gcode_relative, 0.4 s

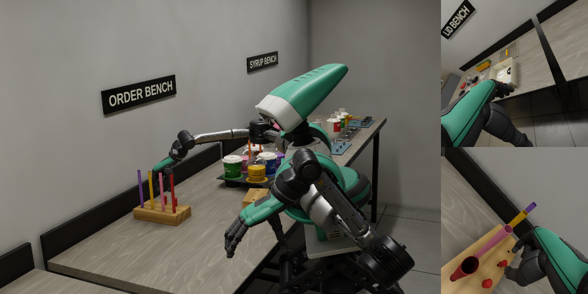R 615 -280 110, 0 0 -100, 100 -9 0, 17, tips 15 24 125, 15 69 125, 6 44 74, -10 40 66, -21 39 59. L 196 521 260, 0 0 -100, -100 0 0, 96, tips 15 12 123, 21 -106 124, 4 -106 125, -13 -107 122, -28 -104 102. Base. Camera 133 1493 751, 13 -96 -26, -99 -12 -5

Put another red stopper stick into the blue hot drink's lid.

T1 G91 G1 X-4.5 Y0.4 Z-24.6 A0.0 B0.0 C0.0 S17.1
